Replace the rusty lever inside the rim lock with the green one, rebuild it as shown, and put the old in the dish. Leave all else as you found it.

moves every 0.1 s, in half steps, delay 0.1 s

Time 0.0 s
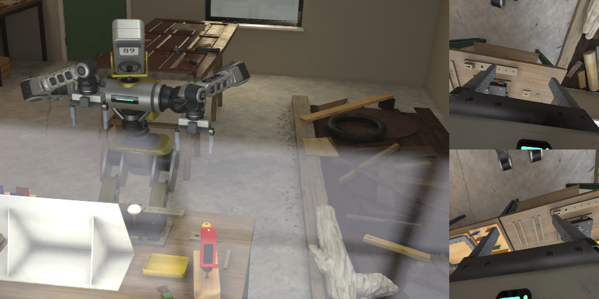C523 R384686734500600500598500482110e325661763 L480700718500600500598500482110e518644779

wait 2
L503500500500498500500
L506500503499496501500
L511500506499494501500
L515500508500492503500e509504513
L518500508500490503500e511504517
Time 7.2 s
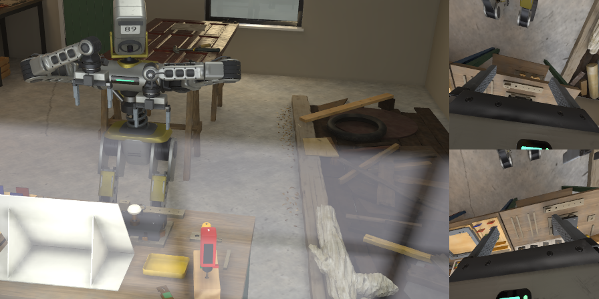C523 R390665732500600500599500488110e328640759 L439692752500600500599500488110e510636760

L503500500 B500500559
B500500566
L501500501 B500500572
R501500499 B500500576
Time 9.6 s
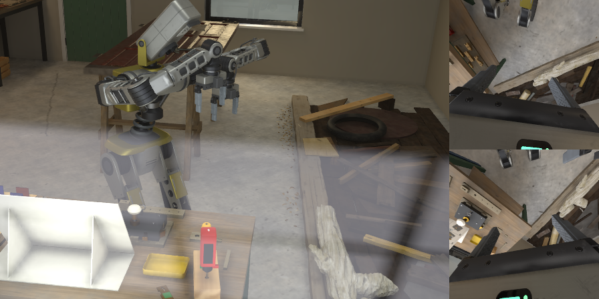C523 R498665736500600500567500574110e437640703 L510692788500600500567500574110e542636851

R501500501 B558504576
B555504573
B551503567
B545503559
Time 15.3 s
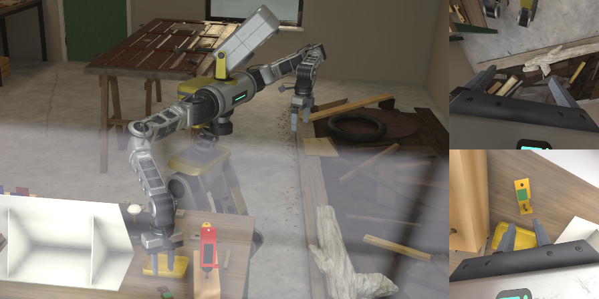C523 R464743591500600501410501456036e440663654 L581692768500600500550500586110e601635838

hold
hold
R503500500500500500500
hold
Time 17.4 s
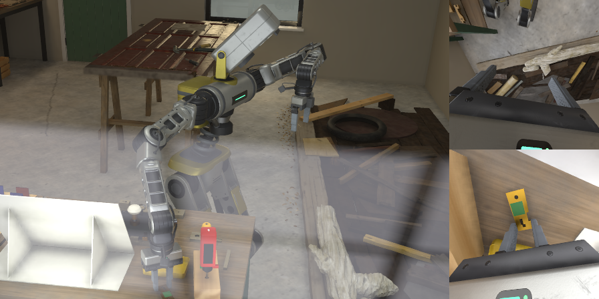C523 R464753588500600500409500459030e449664649 L581692768500600500550500586110e601635838

R496446534500532500500
R492458553500554500500e426502547
R490478566500570500500e430504548
R493496575500578500500e440502547
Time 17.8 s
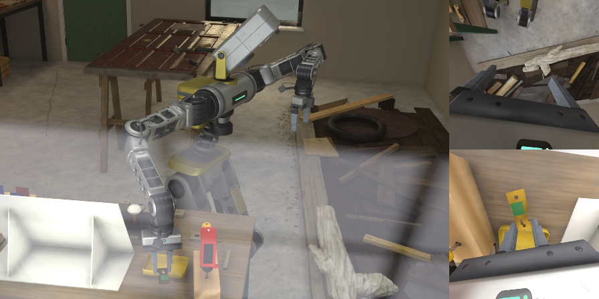C523 R463743596500600500401500487030e436663656 L581692768500600500550500586110e601636838

R497502576500580500500e447500549
R503502574501582499500
R513502570501582499500
R523502566501582499500
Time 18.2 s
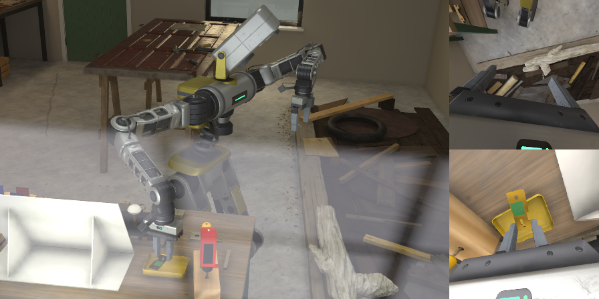C523 R463743612500600499411500545030e424663667 L581692768500600500550500586110e601636838

R533500562500580500500e485496516
R542502560500580500500e494502508
R550502557501582499500e500502500
R553506554501580499500e507502493
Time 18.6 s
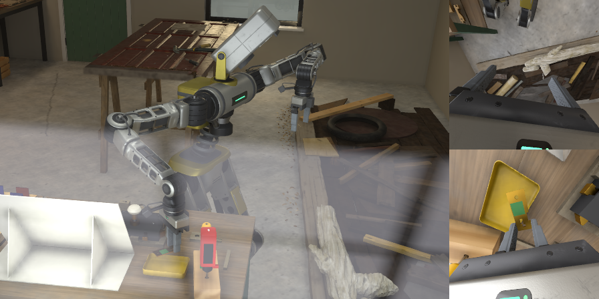C523 R470743626500600499452501588030e421662671 L581692768500600500550500586110e601636838

R553516552501576499500e510504488
R541530538500558500500e516506482
R521544519500530500500
R505544506501512499500
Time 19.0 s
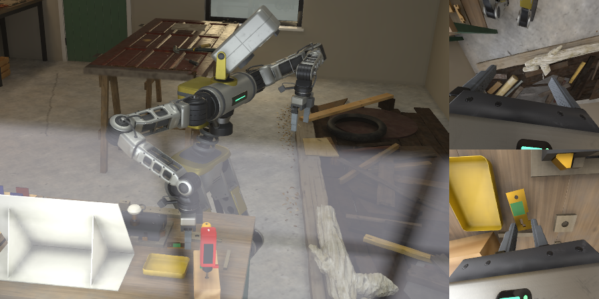C523 R480748635500600499497501600030e423663668 L581692768500600500550500586110e601636838

R499534501
R500520500500500500500
hold
hold
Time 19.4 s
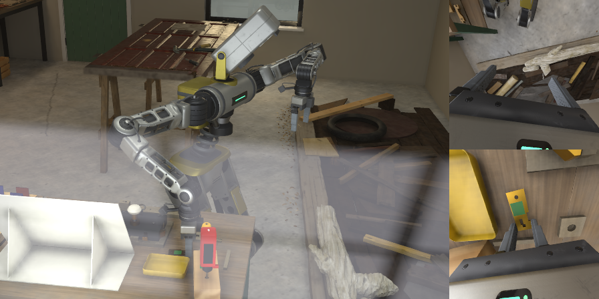C523 R480754635500600500500500600030e426663665 L581692768500600500550500586110e601636838

hold
R500500500500500500510
R500500500500500500507
hold
hold
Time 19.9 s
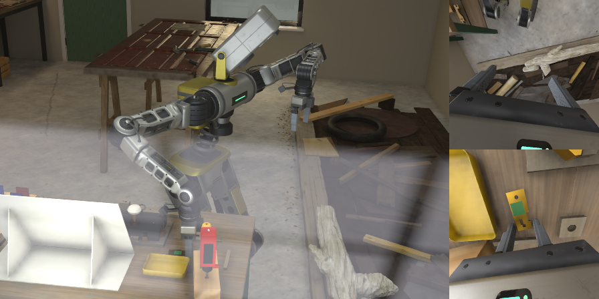C523 R480754635500600500500500600037e426663665 L581692768500600500550500586110e601636838

R500486500
R500460500
R491436481
R476422451e482502519
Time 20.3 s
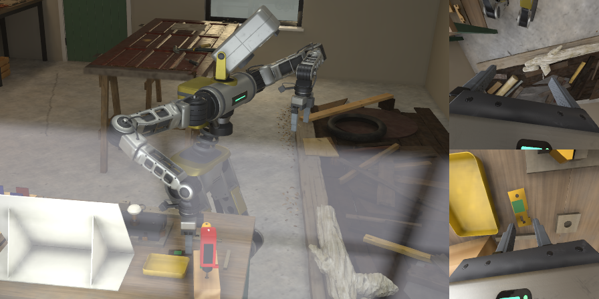C523 R480749635500600500500500600037e424662667 L581692768500600500550500586110e601636838

R466420428500498500500e490504512
R461422416e500506500
R464422411500496500500e512502486
R471420410e524500473
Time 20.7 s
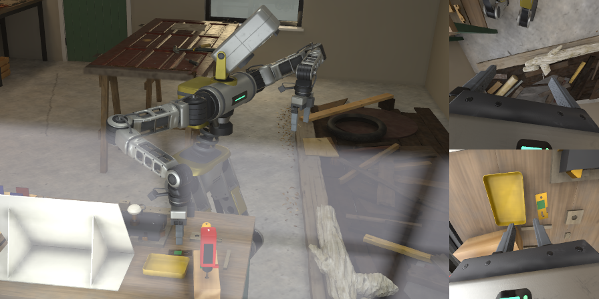C523 R473732619500600500499500600037e422663669 L581692768500600500550500586110e601636838

R485418410e537496460
R505416414499498501500e551498450
R526414419499496501500
R547414424
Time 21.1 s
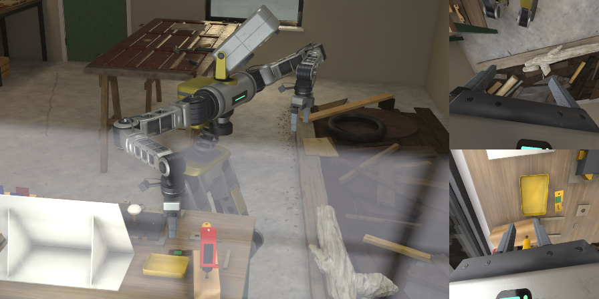C523 R471713600501600500496500600037e429663662 L581692768500600500550500586110e601636838

R563418433499498501500
R574422439499498501500
R581434444500498503500
R584452444499498501500
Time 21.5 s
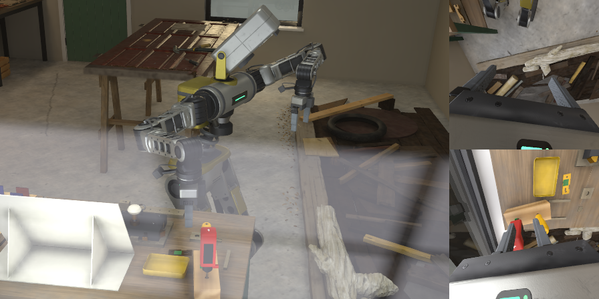C523 R485696586501600501494500600037e448659649 L581692768500600500550500586110e601636838

R565482456499498501500
R533518477
R509532492
R500520497
